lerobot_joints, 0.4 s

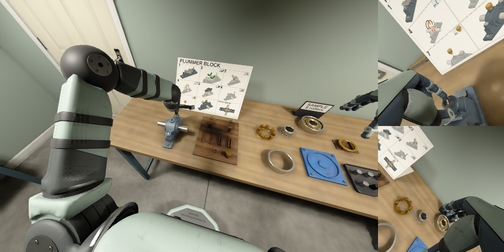R joints 169 58 47 102 80 -19 -52, 448 -357 343, 0 0 -100, 100 0 0, 81, tips 13 -10 103, 18 89 104, 3 90 105, -11 90 102. L joints 129 13 28 98 42 4 12, 582 207 86, -1 -1 -100, -91 -41 1, 11, tips 13 -22 104, 13 -56 105, 6 -37 56, -8 -34 50. Torso joints 720. Base. Head 14 52. Camera 127 17 597, 60 15 -79, 25 -97 0
{"right_j1.pos": 169.3, "right_j2.pos": 57.9, "right_j3.pos": 46.7, "right_j4.pos": 102.5, "right_j5.pos": 79.8, "right_j6.pos": -19.2, "right_j7.pos": -52.0, "right_grip.pos": 100, "right_thumb_x.pos": 12.5, "right_thumb_y.pos": -10.4, "right_thumb_z.pos": 103.3, "right_index_x.pos": 17.8, "right_index_y.pos": 89.0, "right_index_z.pos": 104.3, "right_middle_x.pos": 3.3, "right_middle_y.pos": 89.6, "right_middle_z.pos": 105.3, "right_ring_x.pos": -10.6, "right_ring_y.pos": 89.9, "right_ring_z.pos": 102.2, "left_j1.pos": 129.2, "left_j2.pos": 13.2, "left_j3.pos": 27.7, "left_j4.pos": 98.2, "left_j5.pos": 42.5, "left_j6.pos": 4.3, "left_j7.pos": 11.9, "left_grip.pos": 14, "left_thumb_x.pos": 13.2, "left_thumb_y.pos": -22.5, "left_thumb_z.pos": 104.5, "left_index_x.pos": 13.4, "left_index_y.pos": -55.7, "left_index_z.pos": 105.1, "left_middle_x.pos": 5.6, "left_middle_y.pos": -36.9, "left_middle_z.pos": 56.4, "left_ring_x.pos": -8.1, "left_ring_y.pos": -34.0, "left_ring_z.pos": 50.4, "t1.pos": 720.0, "forward.pos": 0.0, "left.pos": 0.0, "turn_left.pos": 0.0, "pan.pos": 14.2, "tilt.pos": 51.7}

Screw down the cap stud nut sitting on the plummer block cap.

{"right_j1.pos": 169.5, "right_j2.pos": 57.9, "right_j3.pos": 46.8, "right_j4.pos": 102.8, "right_j5.pos": 79.9, "right_j6.pos": -19.2, "right_j7.pos": -51.7, "right_grip.pos": 100, "right_thumb_x.pos": 12.5, "right_thumb_y.pos": -10.3, "right_thumb_z.pos": 103.3, "right_index_x.pos": 17.8, "right_index_y.pos": 89.0, "right_index_z.pos": 104.3, "right_middle_x.pos": 3.3, "right_middle_y.pos": 89.6, "right_middle_z.pos": 105.3, "right_ring_x.pos": -10.6, "right_ring_y.pos": 89.9, "right_ring_z.pos": 102.2, "left_j1.pos": 121.4, "left_j2.pos": 0.7, "left_j3.pos": 31.2, "left_j4.pos": 81.1, "left_j5.pos": 64.6, "left_j6.pos": -13.2, "left_j7.pos": 40.4, "left_grip.pos": 8, "left_thumb_x.pos": 12.8, "left_thumb_y.pos": -29.5, "left_thumb_z.pos": 103.1, "left_index_x.pos": 13.2, "left_index_y.pos": -49.7, "left_index_z.pos": 103.7, "left_middle_x.pos": 5.5, "left_middle_y.pos": -36.9, "left_middle_z.pos": 62.7, "left_ring_x.pos": -8.1, "left_ring_y.pos": -34.0, "left_ring_z.pos": 55.7, "t1.pos": 720.0, "forward.pos": 0.1, "left.pos": 0.1, "turn_left.pos": 0.0, "pan.pos": 14.2, "tilt.pos": 51.7}
